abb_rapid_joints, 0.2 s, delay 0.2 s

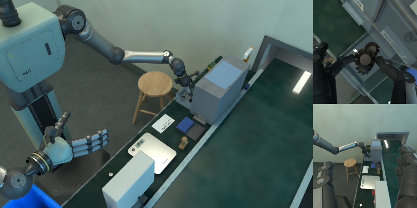R joints 77 48 -50 83 -65 55 142, 577 -116 612, -11 98 -15, 99 12 1, 126, tips 0 -75 145, 23 74 147, 0 74 147, -23 74 147. L joints 7 30 32 74 -42 -65 144, 501 665 92, 29 30 -91, 70 -71 -1, 40, tips 0 30 145, 23 -78 145, 0 -27 146, -23 -78 145. Torso joints 837. Camera 1021 -353 1253, -40 52 -76, 78 63 3
T_ROB_R: MoveAbsJ [77.1,48.4,-49.7,82.8,-65.2,55.1,142.5], vmax, fine, tool0;
T_ROB_R: g_MoveTo 126.1;
T_ROB_R: Set_thumb [0.0,-75.3,145.1];
T_ROB_R: Set_index [23.0,73.6,146.7];
T_ROB_R: Set_middle [0.0,73.6,146.7];
T_ROB_R: Set_ring [-23.0,73.6,146.7];
T_ROB_L: MoveAbsJ [6.7,30.3,32.1,73.7,-42.3,-65.2,144.3], vmax, fine, tool0;
T_ROB_L: g_MoveTo 39.7;
T_ROB_L: Set_thumb [0.0,30.3,144.7];
T_ROB_L: Set_index [23.0,-77.8,144.9];
T_ROB_L: Set_middle [0.0,-27.1,146.1];
T_ROB_L: Set_ring [-23.0,-77.8,144.9];
Set_torso [836.9];

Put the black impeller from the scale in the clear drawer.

T_ROB_L: MoveAbsJ [6.2,31.1,28.4,69.6,-36.8,-60.6,142.1], vmax, fine, tool0;
T_ROB_L: g_MoveTo 25.1;
T_ROB_L: Set_thumb [0.0,21.7,142.9];
T_ROB_L: Set_index [23.0,-78.7,144.8];
T_ROB_L: Set_middle [0.0,-14.7,143.0];
T_ROB_L: Set_ring [-23.0,-78.7,144.8];
